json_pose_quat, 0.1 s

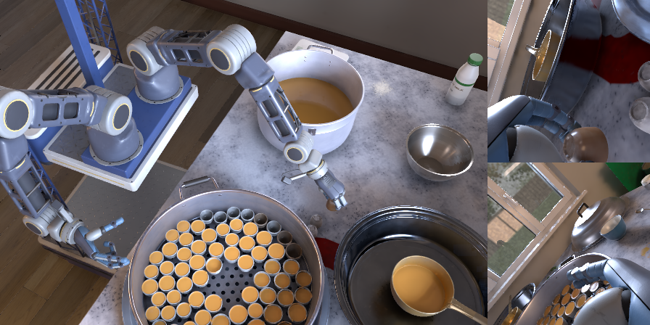R 429 -442 990, 83 56 6, 55 -81 -20, 81, tips 13 -11 103, 20 89 104, 5 90 105, -9 34 56. L 867 -33 823, 25 19 -95, -87 47 -14, 27, tips 13 -19 104, 20 -59 105, 5 -57 105, -9 -36 47. Camera 894 -790 1973, -23 55 -80, 93 38 -1
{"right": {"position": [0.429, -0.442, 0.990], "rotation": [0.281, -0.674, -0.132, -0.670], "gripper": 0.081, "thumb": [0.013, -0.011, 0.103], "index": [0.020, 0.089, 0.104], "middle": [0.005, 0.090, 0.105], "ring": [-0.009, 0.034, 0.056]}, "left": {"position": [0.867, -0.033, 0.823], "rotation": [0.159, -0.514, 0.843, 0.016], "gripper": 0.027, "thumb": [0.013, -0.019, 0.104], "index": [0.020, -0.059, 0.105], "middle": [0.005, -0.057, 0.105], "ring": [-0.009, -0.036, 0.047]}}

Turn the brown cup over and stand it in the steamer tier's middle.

{"right": {"position": [0.449, -0.420, 0.988], "rotation": [0.339, -0.695, -0.123, -0.622], "thumb": [0.013, -0.010, 0.103], "ring": [-0.009, 0.034, 0.055]}, "left": {"position": [0.864, -0.030, 0.847], "rotation": [0.117, -0.532, 0.839, 0.000], "gripper": 0.012, "thumb": [0.013, -0.029, 0.102], "index": [0.019, -0.053, 0.104], "middle": [0.005, -0.052, 0.104]}}
